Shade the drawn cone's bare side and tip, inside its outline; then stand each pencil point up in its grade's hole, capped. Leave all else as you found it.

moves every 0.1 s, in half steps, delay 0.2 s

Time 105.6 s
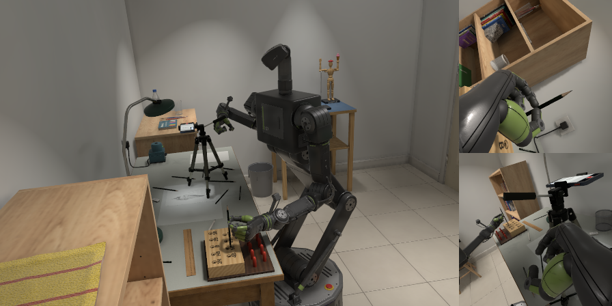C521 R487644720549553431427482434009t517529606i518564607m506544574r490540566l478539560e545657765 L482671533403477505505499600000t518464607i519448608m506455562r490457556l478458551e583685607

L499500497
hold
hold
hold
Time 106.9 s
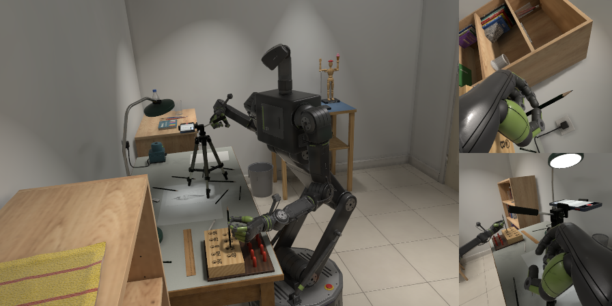C521 R479635720536563431441458431009t517529606i518564607m506544574r490540566l478539560e529659766 L482671533403477505505500600000t518464607i519449608m506455562r490457556l478458551e583685608

R466434475500476560500
R472436466503474559500
R475440459505476558500
R478446454507476559500
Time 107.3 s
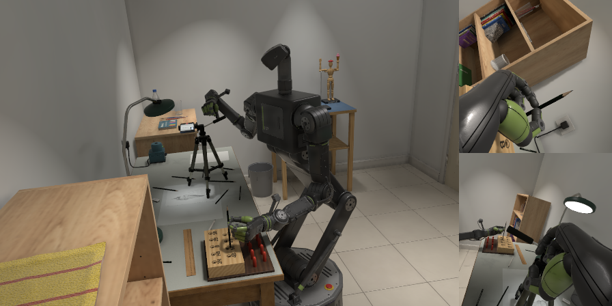C521 R470622717519573435473440425009t517529606i518564607m506544574r490540566l478539560e513656768 L482671533403477505505500600000t518464607i519449608m506455562r490457556l478458551e583685608

R483450447507476559500e435446511
R485450444507478559500e445440513
R489452439507478559500
R491454436509476560500
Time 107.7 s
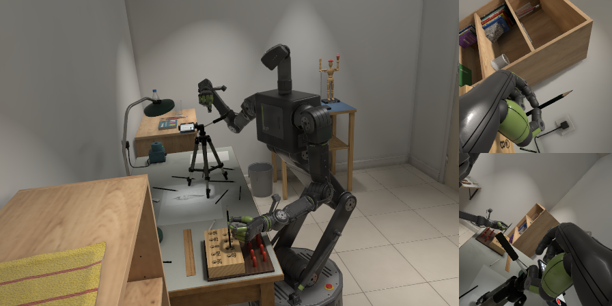C521 R464609707493581441520443420009t517529606i518564607m506544574r490540566l478539560e493642771 L482671533403477505505499600000t518464607i519449608m506455562r490457556l478458551e583685608

R493454432512476559500
R495456431513476555500
R499460437512476548500
R499466446512480539500
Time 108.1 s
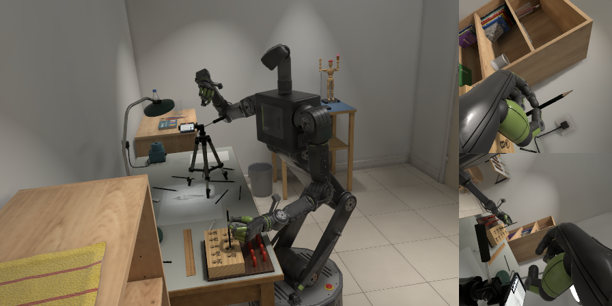C521 R460599693467577445555468423009t517529606i518564607m506544574r490540566l478539560e483622774 L482671533403477505505499600000t518464607i519449608m506455562r490457556l478458551e583685608

R500474458509484531500
R501482470506488520500 Lt500490495
R502490483502494510500
hold
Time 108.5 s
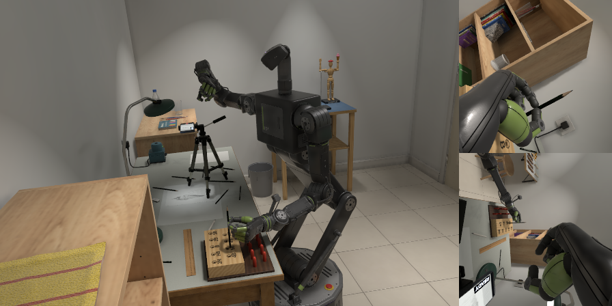C521 R459592682454571446571493430009t517529606i518564607m506544574r490540566l478539560e481604774 L482671533403477505505499600000t518464607i519449608m506455562r490457556l478458551e583685608

hold
hold
R503498499
hold
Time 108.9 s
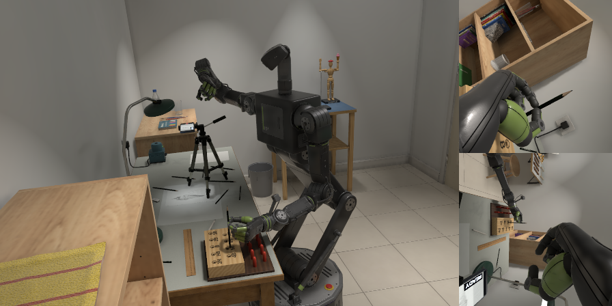C521 R459592681454570446573495431009t517529606i518564607m506544574r490540566l478539560e481603774 L482671533403477505505499600000t518464607i519448608m506455562r490457556l478458551e583685608

R504498500
R504498500
hold
hold
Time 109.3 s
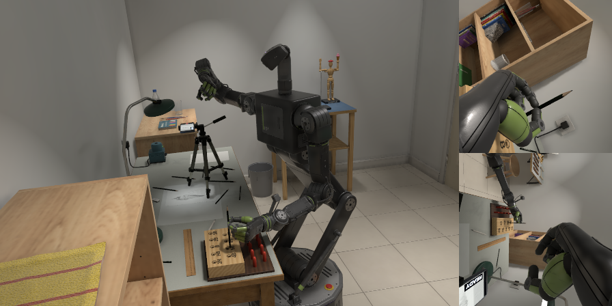C521 R459592681454570446572495431009t517529606i518564607m506544574r490540566l478539560e481604774 L482671533403477505505499600000t518464607i519448608m506455562r490457556l478458551e583685608

L501476498
L503456499
L516454499498500499500
L524464501496500500500
L507492499496502500500
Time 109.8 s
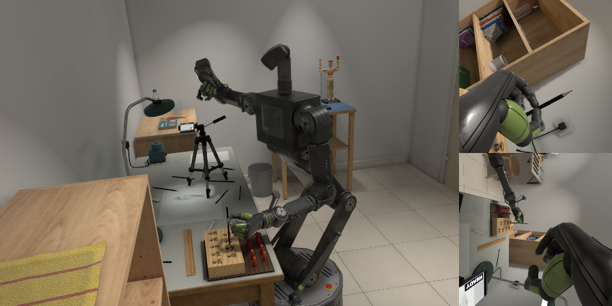C521 R459592681454570446572495431009t517529606i518564607m506544574r490540566l478539560e481604774 L482665533403477505505500600000t518464607i519448608m506455562r490457556l478458551e588684602

L481520498
L467530500497500501500
L467526500
L480514499
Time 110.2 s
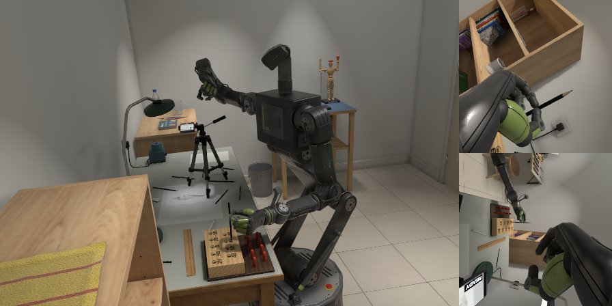C521 R460592681454570446572495431009t517529606i518564607m506544574r490540566l478539560e481604774 L482665533403478506506502600000t518464607i519448608m506455562r490457556l478458551e584685605

L495504497
hold
hold
hold
